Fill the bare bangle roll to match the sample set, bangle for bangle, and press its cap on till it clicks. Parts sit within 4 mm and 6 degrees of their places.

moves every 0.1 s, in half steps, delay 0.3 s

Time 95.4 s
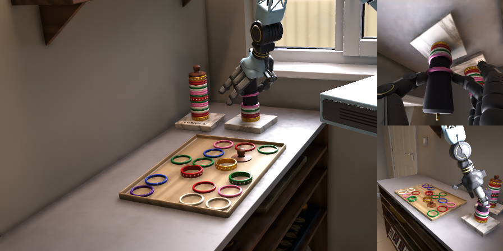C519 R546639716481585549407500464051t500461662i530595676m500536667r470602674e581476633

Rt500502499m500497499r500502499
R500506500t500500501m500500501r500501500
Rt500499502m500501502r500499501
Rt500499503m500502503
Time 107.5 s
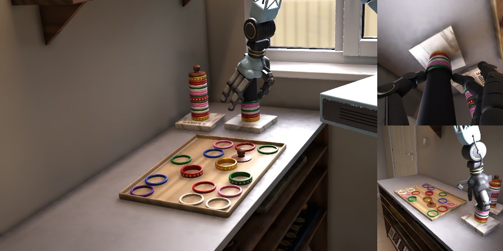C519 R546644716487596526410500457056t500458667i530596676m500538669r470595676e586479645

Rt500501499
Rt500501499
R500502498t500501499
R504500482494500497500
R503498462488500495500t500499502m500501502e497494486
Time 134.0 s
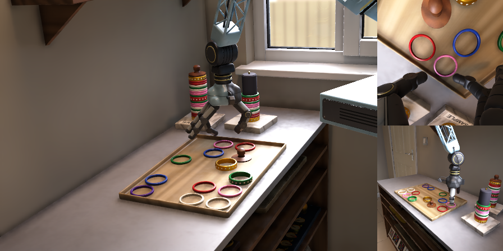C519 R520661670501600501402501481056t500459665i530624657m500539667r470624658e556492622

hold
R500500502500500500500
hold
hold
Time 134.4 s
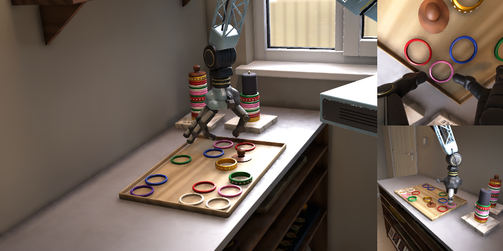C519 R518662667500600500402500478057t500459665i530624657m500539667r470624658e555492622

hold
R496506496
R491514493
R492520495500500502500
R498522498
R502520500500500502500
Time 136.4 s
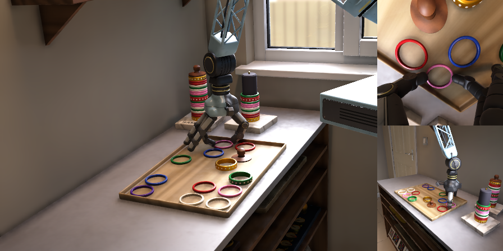C519 R517668667499600500402499478052t500461662i530618663m500537666r470619662e553496625

R500492500t500508497i500493504m500488496r500493504
R500484500500500498500t500509497i500492505r500494504
R500478500i500492504m500487496r500493504
R500478500r500493504
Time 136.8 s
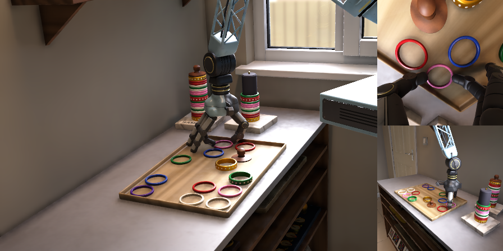C519 R517668667499600500402499478052t500461663i530607670m500537666r470608669e553496625

R502484500i500495502r500496502
R502492500i500496502r500496502
hold
hold
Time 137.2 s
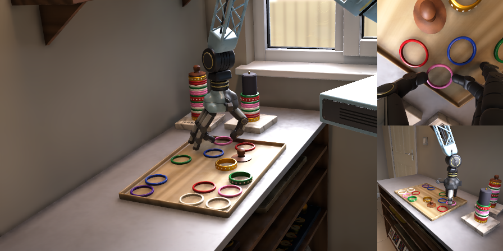C519 R517664667500600500402500478052t500461663i530599674m500537666r470601673e554493622

R502478502
R504452504r500498501e518474475
R509426513e533460471
R514414523
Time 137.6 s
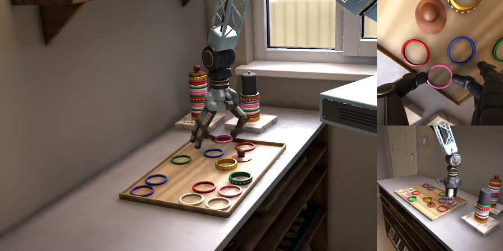C519 R517663667500600500402500478052t500461663i530595676m500537666r470598675e555493622

R523410538
R526412544
R530418553
R533424557
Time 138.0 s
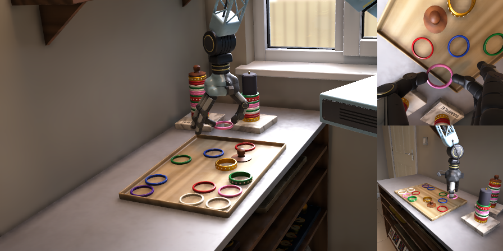C519 R519648670499600500402499478052t500461663i530595676m500537666r470597676e562484617

R538430566500500498500e538476507
R538434570e531482511
R542444574e528486519
R545452578
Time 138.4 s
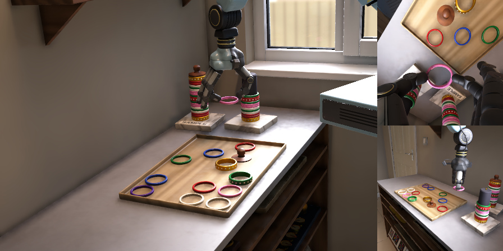C519 R525630681499600500402499478052t500461663i530595676m500537666r470596676e574476618

R547462580
R545472582500498500500
R544484576
R536494565
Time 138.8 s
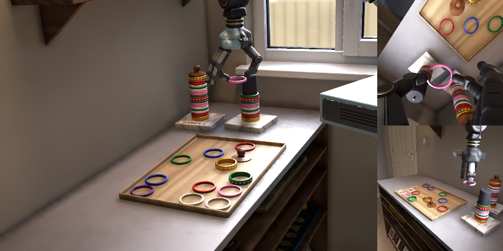C519 R534617697500600500403500478052t500461663i530595676m500537666r470596676e581472622

R526502546
R517504530e493510513
R509502513
hold
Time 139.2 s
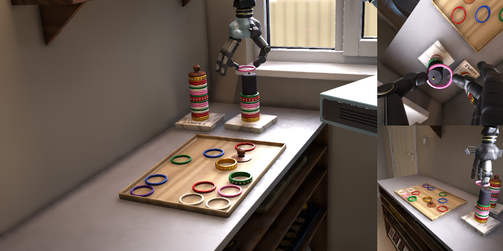C519 R543613713499600500403499477052t500461663i530595676m500537666r470596676e584473630

R500500500
hold
hold
hold
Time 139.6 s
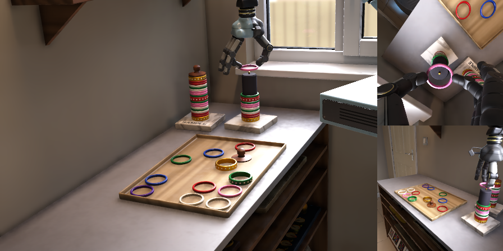C519 R546614717500600500403500477052t500461663i530595676m500537666r470596676e583474632

hold
R500514500
R500530500
R500538502
R500536500
R500542498
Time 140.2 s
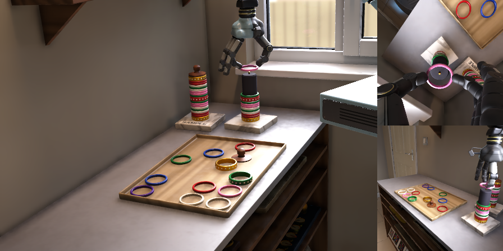C519 R546616717500600500403500477052t500461663i530595676m500537666r470596676e582476633

R500552500
R500556500
R500552500
R500540500
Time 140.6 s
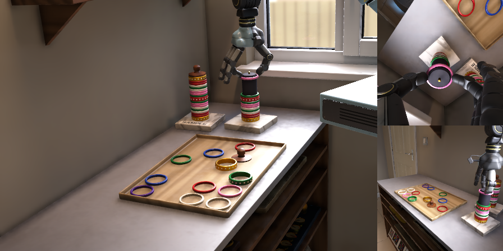C519 R546625717500600500403500477052t500461663i530595676m500537666r470596676e579480637

R500528500t500507498m500490497
R500514500t500502499m500497499
Rt500500501m500500501
Rm500501502
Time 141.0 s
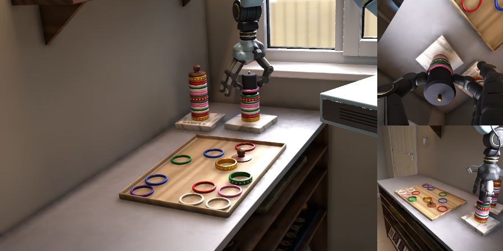C519 R546635717500600500403500477052t500461663i530595676m500537666r470596676e576483641

Rt500499502m500502503
R500500500t500499502m500502503
Rt500499503m500502503
hold
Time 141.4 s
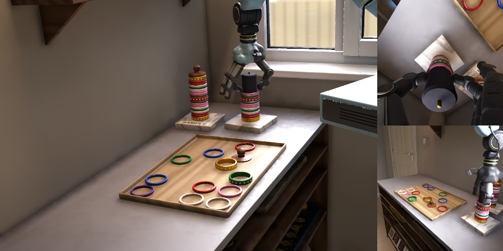C519 R546636717500600500403500477053t500460663i530595676m500537666r470596676e576484642

Rt500498503i500505497r500505497
Ri500513493r500513493
Ri500513493
hold
Rt500500499
hold
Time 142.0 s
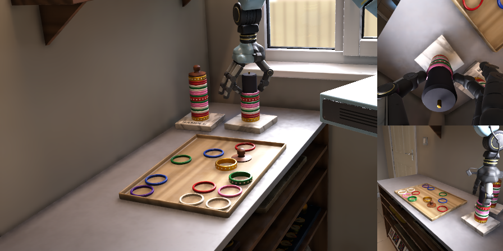C519 R546636717500600500403500477059t500457668i530602672m500540670r470604672e576484642

hold
R500502480e493496485
R498502456500502500500t500501498i500517488m500500498r500516488
R492506425500512500500t500502500i500516488m500498500r500515488
R488512407500524500500t500505499i500508494m500494499r500507494
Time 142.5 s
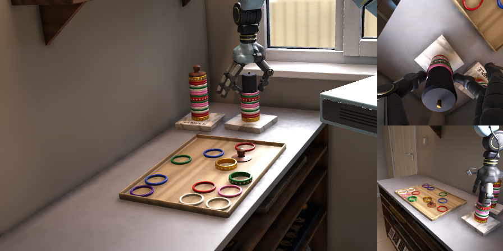C519 R546636717500600500403500477059t500457667i530608669m500540670r470609669e576484642

R483516396500528498500t500505499i500497502m500493499r500498501
R479518396500530498500t500499501i500504496m500501500r500505496
R479518398498530500500t500501500i500506495m500499499r500507494e479494436
R479518398498530500500t500502499i500504497m500496498r500504497e481494436
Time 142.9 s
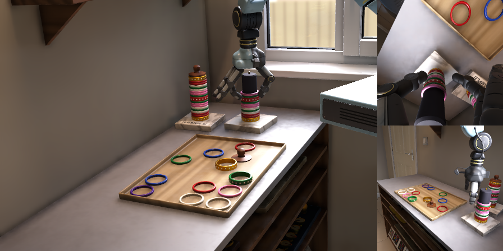C519 R544638700499600500401500489053t500460667i530618662m500537670r470618663e574480633

R477518398500530500500t500504498i500497502r500496503e483496438
R477520398500530500500t500497499i500505496m500504499r500505496e483498438
R477520398498530500500i500506494e481500438
R477520398498530500500m500507500r500507493e483502436
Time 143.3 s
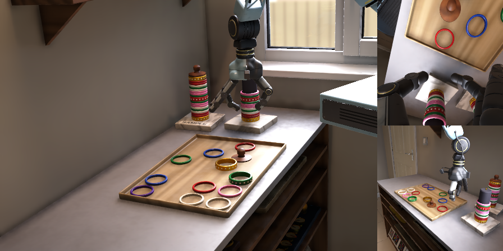C519 R539642677500600500401500512048t500462666i530619662m500533668r470619662e570478619

R477520398498530500500i500504496e484504434
R477520398500530500500i500503497r500504496
R475518399500530500500i500503497
R477520400498530500500i500503497r500505496
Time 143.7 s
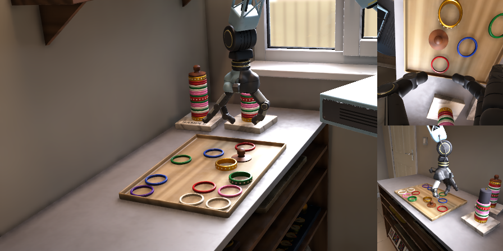C519 R534647655500600500406500535055t500460665i530620661m500538667r470621660e566478605

R475520399498530500500i500503497r500505496
R475520397500530500500i500506495
R477520398500530500500r500501499e491516423
R477520400498530502500i500504497r500501499e493518421
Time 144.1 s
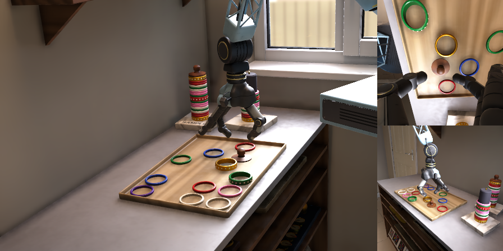C519 R528651632500600500417500556057t500458665i530619662m500539667r470623659e563480590

R475520399498530502500i500503497e497520421
R475520397500530500500
R475520397500530500500
R474518401498528500500
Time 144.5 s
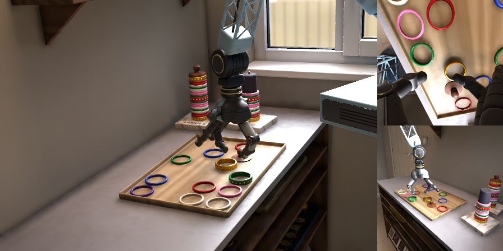C519 R523656610500600500433500574057t500459665i530623659m500539667r470624658e561484572

R477516414498526500500
R482514426500522502500
R487510447500514502500
R493506465498510500500e505510470
